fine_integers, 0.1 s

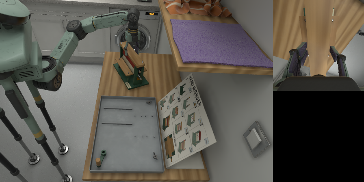R 752 149 198, 0 -1 -100, -100 -9 0, 68. Base. Camera 371 -829 890, 29 64 -71, 93 -35 7
75152,14935,19845,23146,-21195,82,6844,0,0,0

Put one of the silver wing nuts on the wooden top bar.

75176,14891,20096,23144,-21197,110,6844,-6,18,0
